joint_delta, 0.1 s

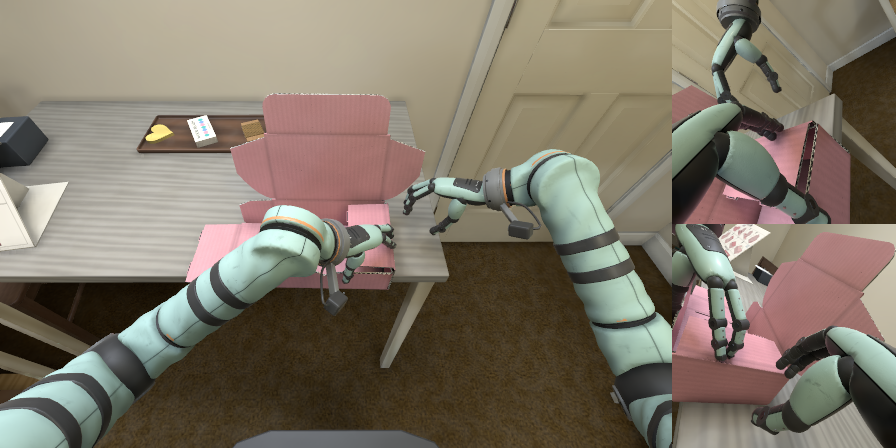R joints 33 35 -6 103 106 -89 5, 499 -154 905, -5 41 -91, 57 76 31, 44, tips 13 11 105, 18 68 105, 4 68 106. L joints 42 17 -40 116 55 -90 41, 431 -58 878, 12 -15 -98, -59 78 -20, 81, tips 13 11 103, 17 -90 104, 4 -90 105. Torso joints 218. Base. Head 0 43. Camera 154 -1 1334, 61 0 -79, 0 -100 0

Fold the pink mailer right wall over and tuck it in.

R545473487447566445360501t500500500i500500500m500500500 L504499498493510491503492t500500501i500500500m501511502 T499 B500500500
